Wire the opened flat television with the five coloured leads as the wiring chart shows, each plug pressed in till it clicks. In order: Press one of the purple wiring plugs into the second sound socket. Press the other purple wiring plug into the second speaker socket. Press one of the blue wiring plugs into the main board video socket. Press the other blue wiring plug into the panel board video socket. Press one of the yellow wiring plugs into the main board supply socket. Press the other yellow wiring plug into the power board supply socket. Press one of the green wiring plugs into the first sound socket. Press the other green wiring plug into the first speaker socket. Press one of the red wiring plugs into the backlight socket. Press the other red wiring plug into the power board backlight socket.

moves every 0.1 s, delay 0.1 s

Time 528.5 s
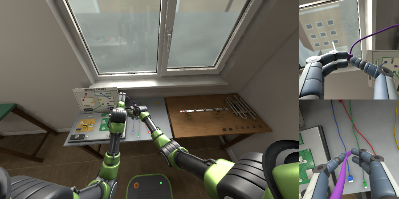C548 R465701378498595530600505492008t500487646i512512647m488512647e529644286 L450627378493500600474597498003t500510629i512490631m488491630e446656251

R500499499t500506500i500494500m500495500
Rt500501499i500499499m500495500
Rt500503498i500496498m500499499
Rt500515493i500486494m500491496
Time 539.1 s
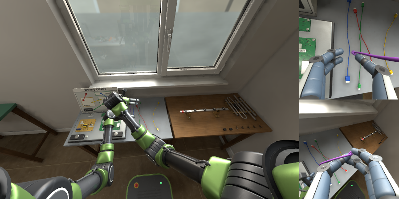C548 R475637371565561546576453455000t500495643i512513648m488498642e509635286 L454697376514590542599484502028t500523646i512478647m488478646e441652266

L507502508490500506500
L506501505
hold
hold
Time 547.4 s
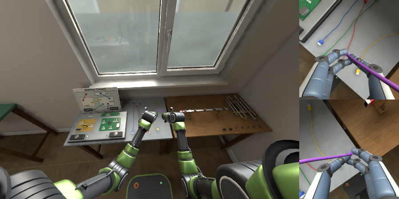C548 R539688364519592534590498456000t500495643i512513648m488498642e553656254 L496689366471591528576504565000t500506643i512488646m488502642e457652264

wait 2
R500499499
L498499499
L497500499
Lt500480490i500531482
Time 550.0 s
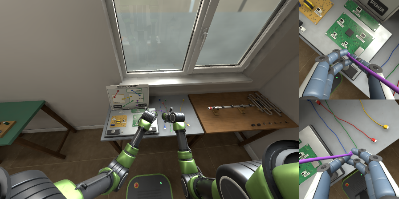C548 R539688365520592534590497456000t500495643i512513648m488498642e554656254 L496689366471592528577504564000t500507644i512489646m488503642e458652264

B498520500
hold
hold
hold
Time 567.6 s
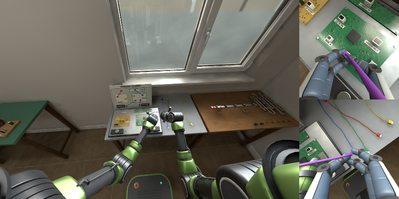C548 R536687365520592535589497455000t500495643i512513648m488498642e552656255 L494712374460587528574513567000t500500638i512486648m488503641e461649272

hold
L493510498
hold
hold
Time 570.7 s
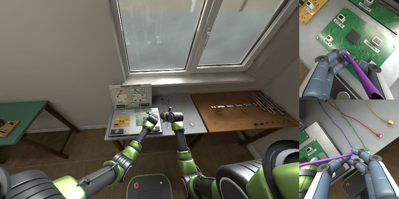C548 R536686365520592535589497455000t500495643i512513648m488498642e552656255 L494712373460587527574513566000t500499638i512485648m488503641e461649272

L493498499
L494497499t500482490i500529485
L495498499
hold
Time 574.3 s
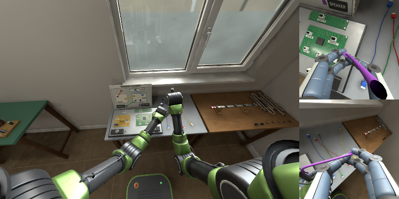C548 R552643378562564546578456456000t500495643i512513648m488498642e547651277 L524698384473587541594515532000t500499639i512485649m488504641e474639284

R484486498 L512504503
hold
hold
hold
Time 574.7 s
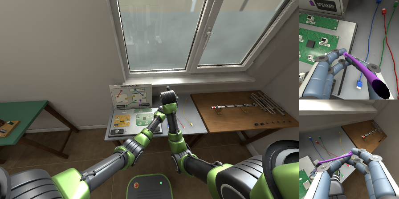C548 R547637378565560547576453454000t500495643i512513648m488498642e543650279 L529700386476587543596514524000t500499639i512485649m488504641e477636287

hold
R499499499500499500500
hold
hold
Lt500487492i500524489m500509495
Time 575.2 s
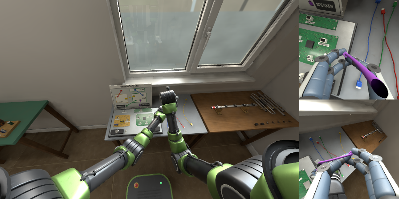C548 R546637378565560547576453455000t500495643i512513648m488498642e543650280 L529700386477587543596514524000t500499639i512485649m488504641e476636287

Lt500495497i500508497m500503498
Lt500501500i500499500m500499500
Lt500502500i500498500m500498500
Lt500503500i500498499m500497500
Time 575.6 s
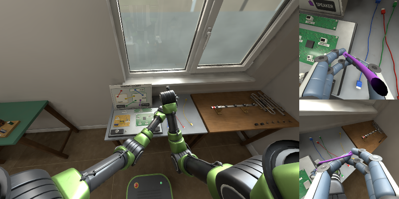C548 R546637378565560547576453455000t500495643i512513648m488498642e543650280 L529700386477587543596514524000t500501640i512482649m488502642e476636287

Lt500504500i500498499m500496500
Lt500516504i500493498m500482503
Lt500519506i500494498m500479505
Lt500519506i500497498m500478506
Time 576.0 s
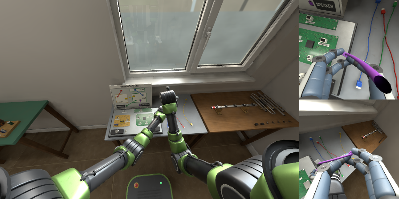C548 R546637378565560547576453455000t500495643i512513648m488498642e543650280 L529700386477587543596514524000t500503639i512479648m488501640e476636287

Lt500510503i500501499m500488503
Lt500505501i500502500m500494501
hold
hold
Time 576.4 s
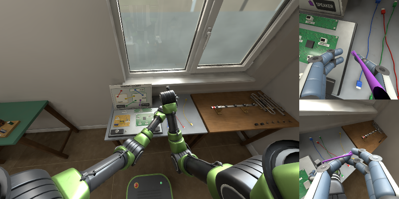C548 R546637378565560547576453455000t500495643i512513648m488498642e543650279 L529700386477587543596514524027t500522645i512477647m488479646e476636287

hold
hold
L505503496501503498500
L510507492503507494500
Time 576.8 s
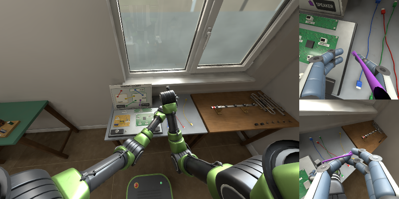C548 R546637378565560547576453455000t500495643i512513648m488498642e543650280 L529700386477587543596514524028t500523645i512478647m488478646e476636287

L518511486505511490500
L522512482507514486500
L524511479509515484500
L523508478511514482500
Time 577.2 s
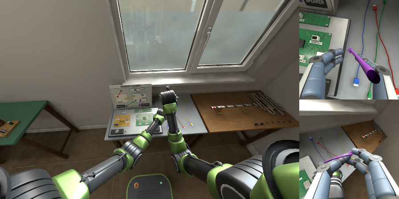C548 R546637378565560547576453455000t500495643i512513648m488498642e543650279 L534703383488587548599505515028t500523645i512478647m488478646e474640283

L518505477513512481500
L513501477515509480500
L503498478517505480500
L494495478518500481500
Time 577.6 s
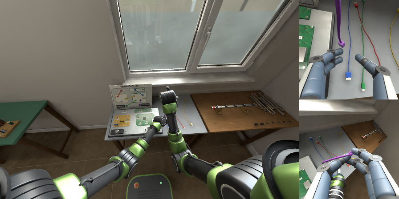C548 R546637378565560547576453455000t500495643i512513648m488498642e543650280 L542705376515579560598482499028t500523645i512478647m488478646e466648271

L482495479517495483500
L473495480516491486500
L469498482513490490500
L469500485510490494500
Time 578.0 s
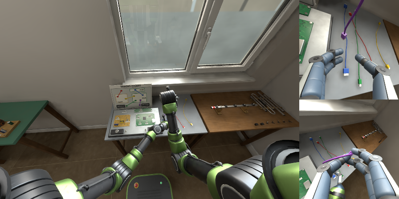C548 R546637378565560547576453455000t500495643i512513648m488498642e543650280 L537703370524563574594465499028t500523645i512478647m488478646e458653259

L478500490506492497500
L487500494
hold
hold
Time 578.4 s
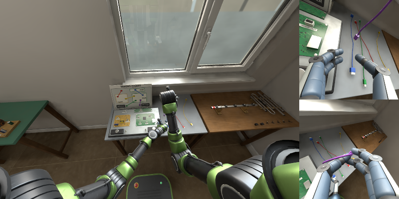C548 R546637378565559547576453455000t500495643i512513648m488498642e544650280 L531703367521557579592462504028t500523645i512478647m488478646e455655254

hold
hold
R500499498 L502498500498503499500
L505498502495507499500
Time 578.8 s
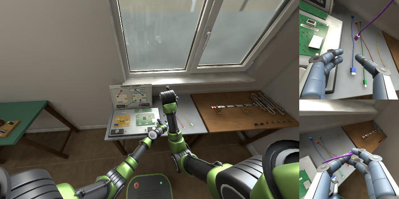C548 R546637378565560547576453455000t500495643i512513648m488498642e543650280 L531703367521557579592461504028t500523645i512478647m488478646e454655254

L508497505490511499500
L509498507486513501500
L506497510483513503500
L502496513481512506500
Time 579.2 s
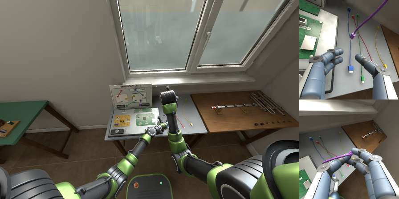C548 R547637378565560547576453455000t500495643i512513648m488498642e544650280 L533703369529564571592461498028t500523645i512478647m488478646e455654257

L499490519480509508500
L498485524480507510500
L499483527480505512500
L500485527480504513500
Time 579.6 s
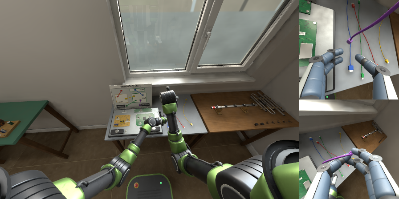C548 R547637378565559547576453455000t500495643i512513648m488498642e544650280 L534700375529581550595469496028t500523645i512478647m488478646e461649272

L501491522482503512500
L501498517484502510500
L501502511487501508500
L502502508490500506500
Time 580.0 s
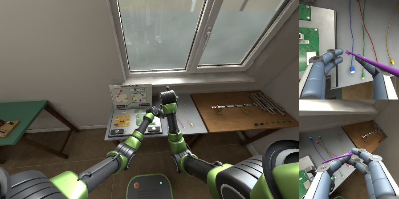C548 R546637378565560547576453455000t500495643i512513648m488498642e543650279 L534699381520592534598480498028t500523645i512478647m488478646e467641285

L501501504494500504500
hold
hold
hold
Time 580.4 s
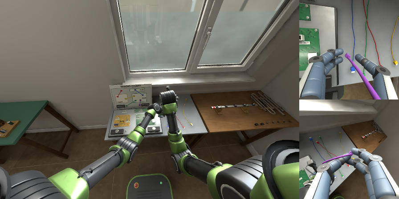C548 R546637377565560547576453455000t500495643i512513648m488498642e543650279 L534700382517594529599483499028t500523645i512478647m488478646e469638289

hold
L498499498500503500500t500496500i500505500m500504500
L497499497500506500500
L496498496500508501500m500504501
L496498496500509501500t500498499i500503499m500502499
Lt500491497i500508497m500507497
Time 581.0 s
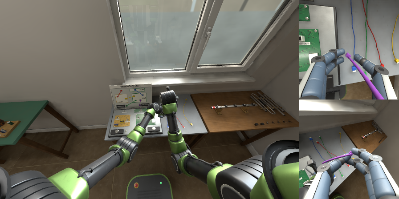C548 R546637378565560547576453455000t500495643i512513648m488498642e543650279 L533700381518594528598484493021t500519645i512482647m488482647e468637290

Lt500499500i500502499m500502499
Lt500495499i500505499m500505499
Lt500504502i500497502m500496502
Lt500498500i500501500m500501500
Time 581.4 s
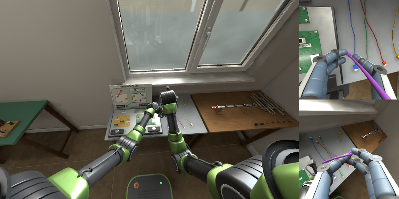C548 R547637378565560547576453455000t500495643i512513648m488498642e543650279 L533700381518595527598484489011t500515644i512487645m488486645e468637291

Lt500503501i500496501m500497501
Lt500498501i500503501m500502501
L499498498t500498501m500503501
Lt500497500i500504500
Lt500496500i500506500m500505500
Lt500496500i500505500m500505500
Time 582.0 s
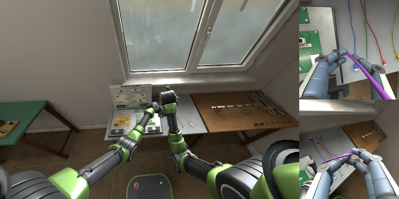C548 R547637378565560547576453455000t500495643i512513648m488498642e543650279 L533699381518595527598484489009t500514645i512489647m488487647e468637290

Lt500501500i500501500m500505500
Lm500505500
Lt500499500i500503499m500501500
Lt500486495i500511496m500508496
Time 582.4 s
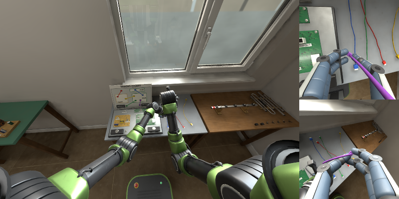C548 R547637378565560547576453455000t500495643i512513648m488498642e543650279 L533699381518595527598484489006t500514645i512490647m488493647e468637290

Lt500475487i500520490m500516491
Lt500470481i500527485m500521487
Lt500475484i500529484m500515491
Lt500477486i500531483
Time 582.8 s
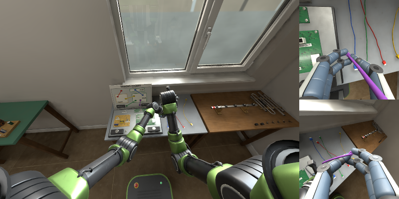C548 R547637378565560547576453455000t500495643i512513648m488498642e543650279 L533699381518595527598484489000t500507643i512489647m488502642e468637290

Lt500478487
hold
hold
R508507498498501503500 L495499496499497501500
R517516497497501506500 L491497493500494502500
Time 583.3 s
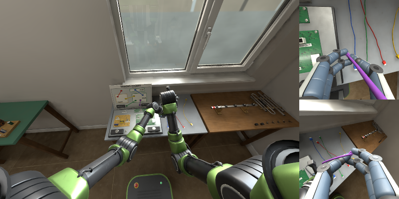C548 R547637378565560547576453455000t500495643i512513648m488498642e543650279 L533699381518595527598484489000t500506642i512489648m488502641e468637290

R529529494494501511500 L484495489500490504500
R536538491493501516500 L479491485501486505500
R539543487493501520500 L475487482502482506500t500479488i500532482
R537543484494501522500 L472485480502479505500
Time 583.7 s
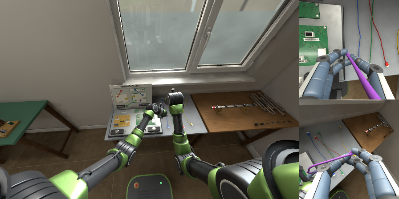C548 R557648376556572542582461457000t500495643i512513648m488498642e550652275 L527697377510595529599489502000t500506642i512489648m488503641e465643283

R530541482496501522500 L469484480503477504500
R523537482497501522500 L468485480503476504500
R515532483498501519500 L467490481502476504500
R509528484499502516500 L467495482501476504500
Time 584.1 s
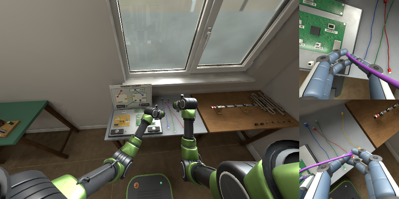C548 R565661371538584538588479458000t500495643i512513648m488498642e555654268 L517693371498595532596493526000t500507642i512489648m488503641e461649272

R502526486500503511500 L466504485500476505500
R496526488501503508500 L466512487499476505500t500479489i500532481
R485529491500504506500 L466516489499477506500
R473533492499504507500 L466518490499477506500t500476485i500528485
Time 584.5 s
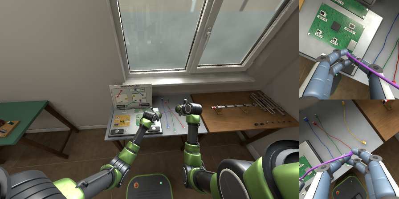C548 R565668367530588537589488455000t500495643i512513648m488498642e555655263 L508695368487594530588497547000t500507643i512489647m488503641e459651267

R460535494499503507500 L469515493500479505500
R450535494499501507500 L473513495501481504500
R446531494499499506500 L478509498502485504500
R447526494499498505500 L483505499503489503500
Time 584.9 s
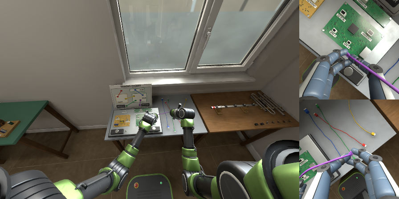C548 R551680365524591535588495453000t500495643i512513648m488498642e554656256 L498700366475593525574502567000t500506642i512489648m488503641e457652264

R454519495 L488503500503492503500
R462514495500497503500 L492502500502494502500
R475508496 L495501500
R486504497
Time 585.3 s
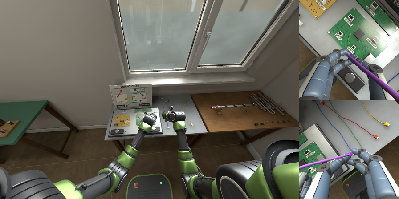C548 R539686364521591535589497455000t500495643i512513649m488498642e553656254 L495701366471592526569502572000t500506642i512489648m488503641e457652263

hold
hold
hold
hold
L499503504500500501500
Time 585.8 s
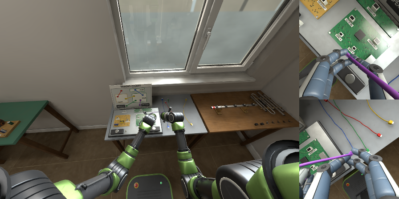C548 R536686364520592535590498456000t500495643i512513648m488498642e553656254 L494701366470592525569502573000t500506642i512489648m488503641e457652263

L499506510500500502500
L499509515500500503500
L500511517500500503500
L500511514
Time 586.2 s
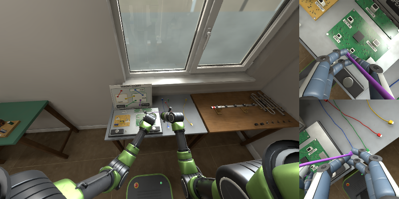C548 R537686364520592535590498456000t500495643i512513649m488498642e553656254 L494703369469592525568504573000t500506642i512489648m488503641e458652265

L500511510
L500508505
L501506503
L501504502
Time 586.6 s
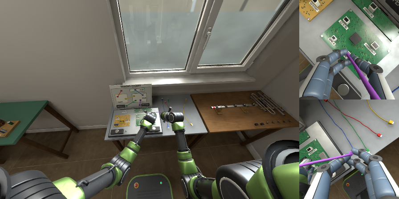C548 R537686364520592535590498456000t500495643i512513649m488498642e553656254 L494707372467591525568505573000t500506642i512489648m488503641e460650269

L500502502
L498501501
L496501500
L496501498
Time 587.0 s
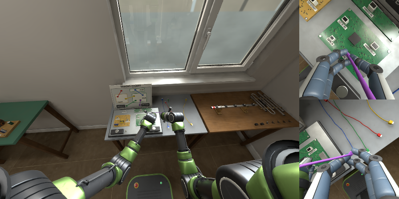C548 R536686364520592535590498456000t500495643i512513649m488498642e553656254 L494708373467591525568504573000t500506642i512489648m488503641e460650270

L497501496
L499500495
L501500495
L502500496
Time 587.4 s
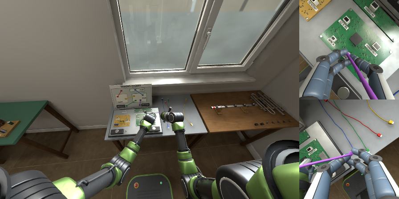C548 R537686364520592535590498456000t500495643i512513648m488498642e553656254 L493708372467591525568504573000t500506642i512489648m488503641e459650269

L503501498
L503501500
L503501502
L501500503
